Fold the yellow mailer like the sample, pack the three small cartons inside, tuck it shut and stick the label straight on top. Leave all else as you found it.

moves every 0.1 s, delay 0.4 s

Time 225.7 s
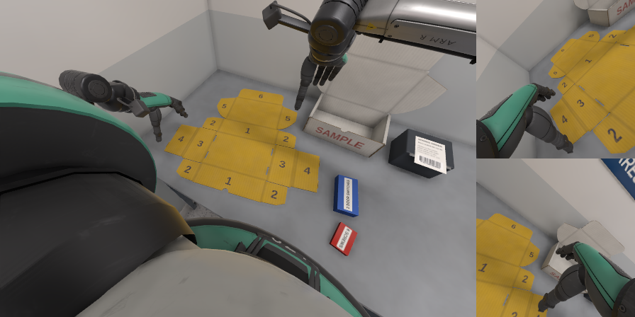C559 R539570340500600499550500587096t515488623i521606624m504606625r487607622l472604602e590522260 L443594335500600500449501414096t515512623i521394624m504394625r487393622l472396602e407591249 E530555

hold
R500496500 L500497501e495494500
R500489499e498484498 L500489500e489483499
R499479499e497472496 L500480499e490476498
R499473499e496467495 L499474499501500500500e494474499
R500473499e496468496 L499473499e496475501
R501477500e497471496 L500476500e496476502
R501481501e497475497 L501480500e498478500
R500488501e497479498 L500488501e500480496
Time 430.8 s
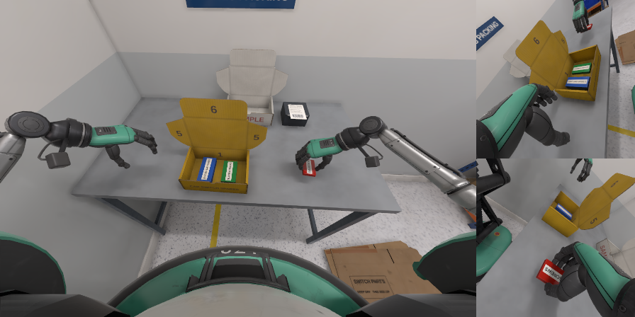C553 R563625330499600499401499516040t515518624i521573625m504573625r487573622l472591609e613570251 L422600324506600507421509439072t515497624i521410625m504409625r487409622l473411609e381574229 E500552

R492459499500504500500
R480460496500510500500
R467476492500515500500e507490496
R459488489500518500500
R457494490500519500500
R452497491499516500500
R447498493500512500500
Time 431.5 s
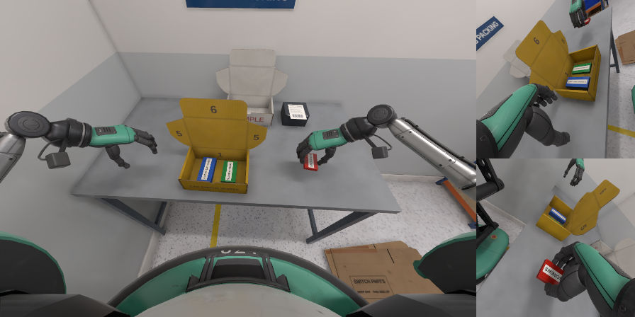C553 R559614330499600500403500522040t515518624i521573625m504573625r487573622l472591609e615566251 L422600324506600507421509439072t515497624i521410625m504409625r487409622l473411609e381574229 E500552

R444498496500505500500
R444499498500497500500
R444501501500490500500
R444502504500485501500
R444502507500483501500
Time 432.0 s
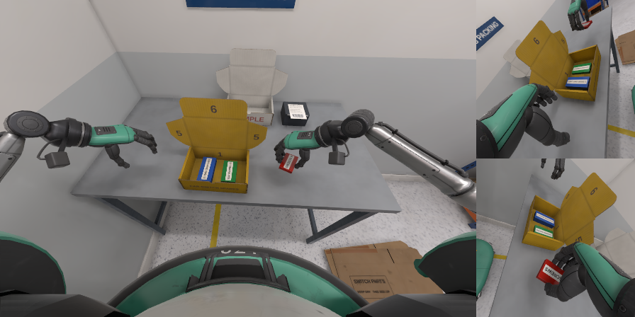C553 R536610325500600499413501549040t515518624i521573625m504573625r487573622l472591609e612569253 L422600324506600507421509439072t515497624i521410625m504409625r487409622l473411609e381574230 E500552

R446503510500482501500
R449507516500482500500
R455513520501482501500
R469526517501487501500
R484537511501493501500
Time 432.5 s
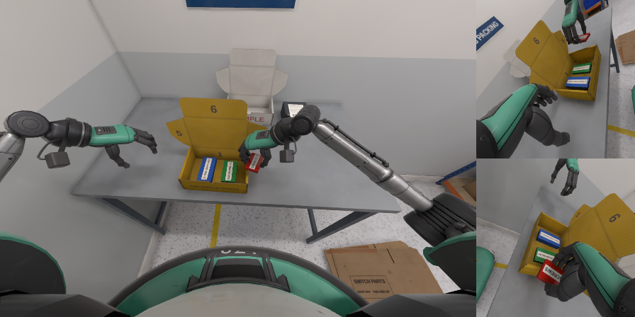C553 R507610326500600499406500533040t515518624i521573625m504573625r487573622l472591609e594580270 L422600324506600507421509439072t515497624i521410625m504409625r487409622l473411609e381574229 E500552

R495542505
R500538501
R501530499500500500500
R501522499
R500512500
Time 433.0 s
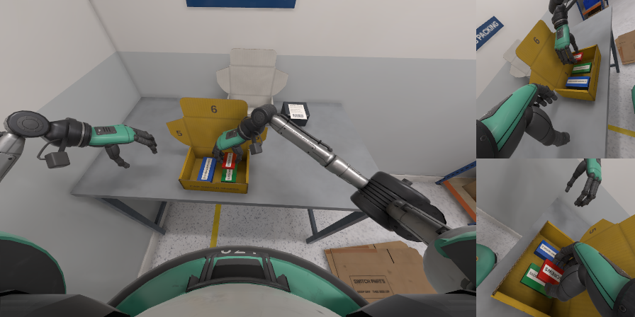C553 R488620334500600499400500508040t515518624i521573625m504573625r487573622l472591609e575583281 L422600324506600507421509439072t515497624i521410625m504409625r487409622l473411609e381574229 E500552

hold
R501500500
R501499500
Rt499509499i500495500m500497500
Rt500503500i500498500m500499500r500499500
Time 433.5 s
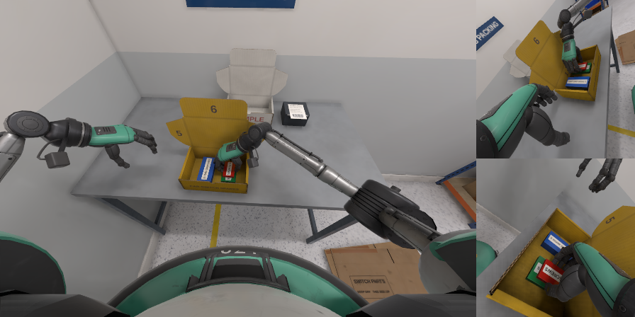C553 R487635334500600499400500507040t515518624i521573625m504573625r487573622l472591609e572586278 L422600324506600507421509439072t515497624i521410625m504409625r487409622l473411609e381574229 E500552

Rt500499500i500501500m500501500r500501500
Rt500499500i500502500r500502500l500501499
Rt500499500i500502500m500502500r500503500l500502499
Rt500498500i500502500m500503500r500503500l500504499
Rt500495500i500506500m500507500r500507500l499507497
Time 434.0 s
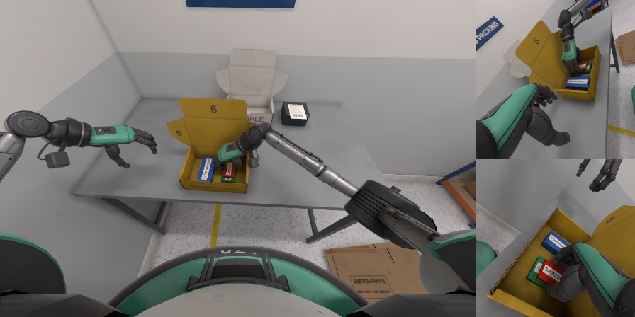C553 R488635334500600499400500507041t515517624i521573626m504573626r487573622l472591609e572586278 L422600324506600507421509439072t515497624i521410625m504409625r487409622l473411609e381574229 E500552

Rt500495500i500507500m500507500r500508500
Rl500502499
Rl500499501
R500497500i500501500l500498501
R500481500l500497501
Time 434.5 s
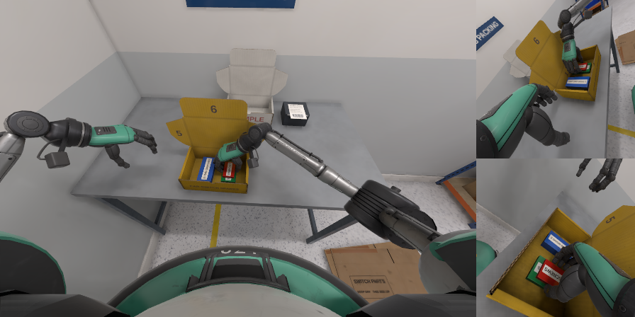C553 R488635334500600499400500507052t515513624i521579626m504580626r487579622l472594607e572586278 L422600324506600507421509439072t515497624i521410625m504409625r487409622l473411609e381574229 E500552

R501463500l500496501
R503453499l500496501
R506454496500502500500l500496501
R518462488500508500500l500496501
R532473481500514500500l500496501
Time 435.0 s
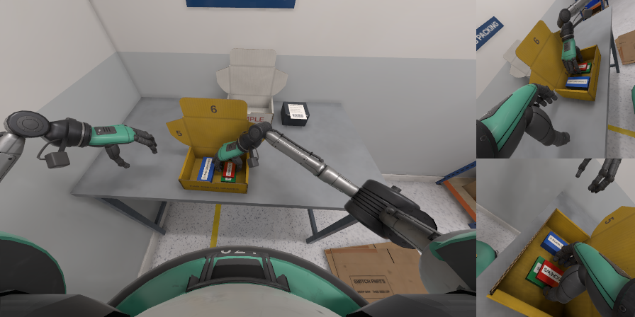C553 R488632334500600499400500508057t515510624i521583626m504583626r487583622l472593608e573585279 L422600324506600507421509439072t515497624i521410625m504409625r487409622l473411609e381574229 E500552

R543483480500518501500
R547488485501520502500
R549490491501520502500
R549491495501519502500
R548491497501519502500
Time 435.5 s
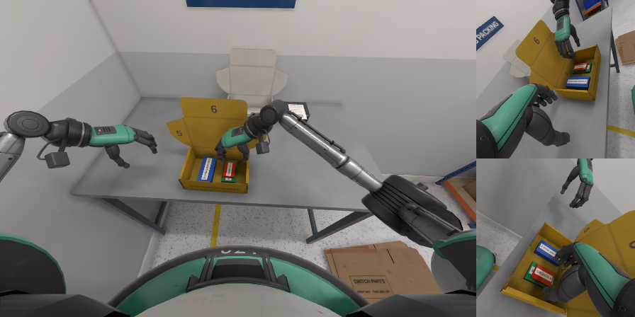C553 R495612330500600500402500518057t515510624i521583626m504583626r487583622l472587609e583582277 L422600324506600507422509439072t515497624i521410625m504409625r487409622l473411609e381574229 E500552

R548491497501519503500
R549490497501519503500
R546491498501518502500
R530494499501512501500
hold
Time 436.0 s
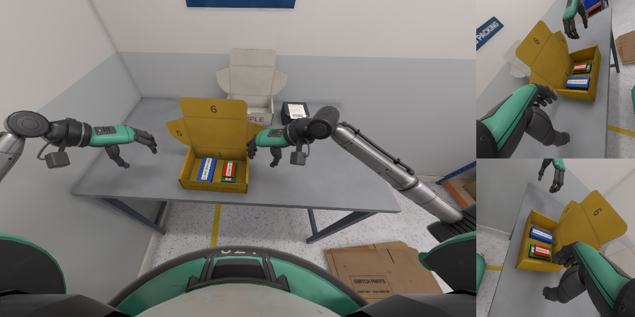C553 R519606326496600503414495550057t515510624i521583626m504583626r487583622l472586609e604577260 L422600324506600507422509439072t515497624i521410625m504409625r487409622l473411609e381574229 E500552

hold
hold
hold
hold
hold
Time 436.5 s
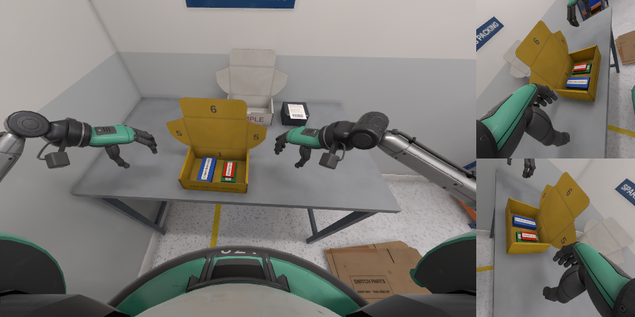C553 R537602325493600506429491570057t515510624i521583626m504583626r487583622l472586609e616565247 L422600324506600507421509439072t515497624i521410625m504409625r487409622l473411609e381574230 E500552

hold
hold
B499502499
B494508496
B487516493
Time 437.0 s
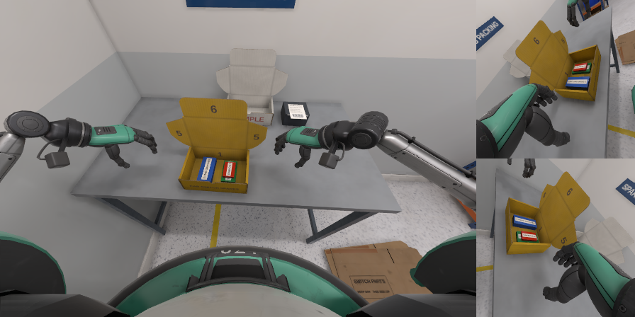C553 R537603325494600506429491570057t515510624i521583626m504583626r487583622l472586609e616566247 L422600324506600507421509439072t515497624i521410625m504409625r487409622l473411609e381574230 E500552

B480525489
B476531487
B474534485
B475533486
B478529487
B482523490
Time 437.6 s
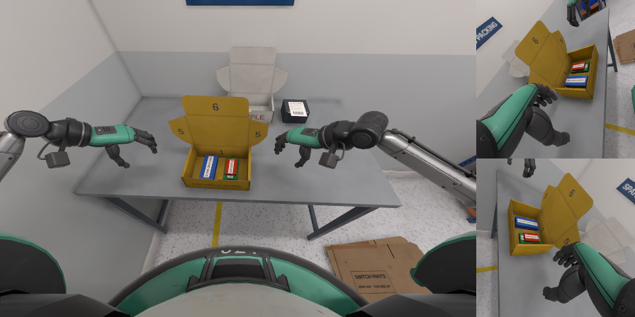C553 R536603325493600506429491570057t515510624i521583626m504583626r487583622l472586609e615566245 L422600323506600507421509439072t515497624i521410625m504409625r487409622l473411609e379574228 E500552

B488514493
hold
hold
hold
hold
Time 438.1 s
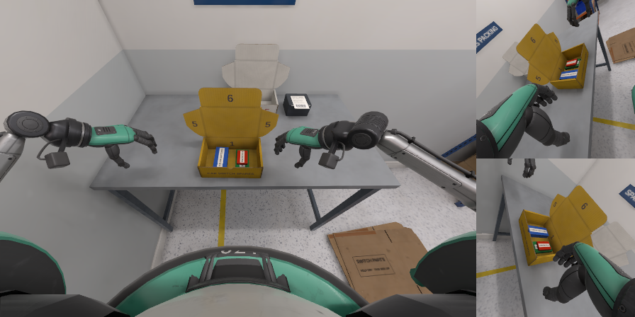C553 R537602325494600506429491570057t515510624i521583626m504583626r487583622l472586609e617566246 L422600324507600507422510439072t515497624i521410625m504409625r487409622l473411609e381574230 E500551

hold
hold
hold
hold
hold
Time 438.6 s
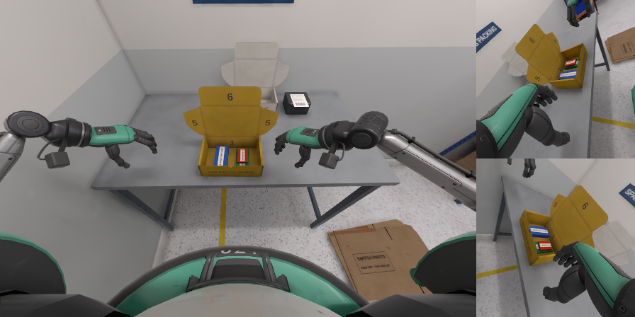C553 R536603325494600506429491570057t515510624i521583626m504583626r487583622l472586609e616566246 L422600324506600507421509439072t515497624i521410625m504409625r487409622l473411609e380574229 E500552

hold
hold
hold
hold
hold
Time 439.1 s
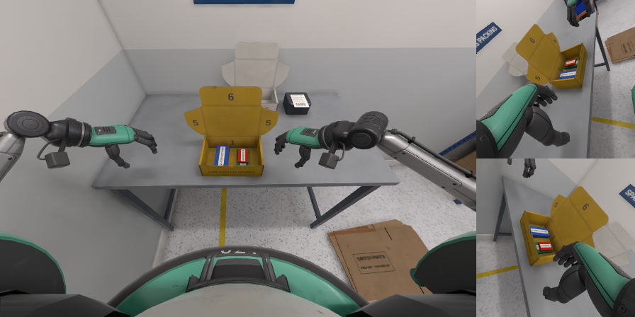C553 R537603325494600506429491570057t515510624i521583626m504583626r487583622l472586609e616566246 L422600324506600507421509439072t515497624i521410625m504409625r487409622l473411609e381574229 E500552

R504499505498504506500t500505500i500495500m500494500r500494500l500495500 L502499509498496494500t500494500i500507500m500506500r500506500l500504500
R508497511497508512500t500511500i500489500m500488500r500489500l500490500 L504499517496491488500t500489500i500513500m500511500r500511500l500510500
R510497514496510516500t500512500i500488500m500489500r500488500l500489500 L506499521495489484500t500488500i500513500m500512500r500512500l499509500
R509497514496510516500t500505500i500494500r500494500l500497500 L506500521495489484500t500489500i500512500m500512500r500512500
R509497513496510516500t500503500i500497500r500497500l500496500 L506499521495489484500t500490500i500505500m500511500r500510500l499507499
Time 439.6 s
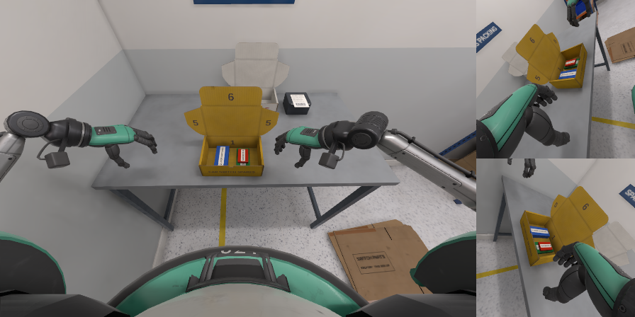C553 R537603325494600506429491570057t515510624i521583626m504583626r487583622l472586609e617566247 L422600324506600507421509439072t515497624i521410625m504409625r487409622l473411609e381574229 E500552

R509497513496511516500t500500499i500498500m500499500 L505499520495488484500t500492500i500504500m500505500r500505500l500503500
R510497513496511515500t500505499i500496499m500498499 L506499520495489485500t500497500i500503500m500504500r500503500l500504500
R509497513496510515500t500501500i500499500m500499500 L506500520495489485500t500501500i499500500m500501500l500502500
R509498514496510516500t500504500i500498500m500499500 L506500520495489485500t500495499i500502500m500503499
R508498515495510516500t500500501i500502500m500501500 L505500520495488484500t500498500i500501500m500501500
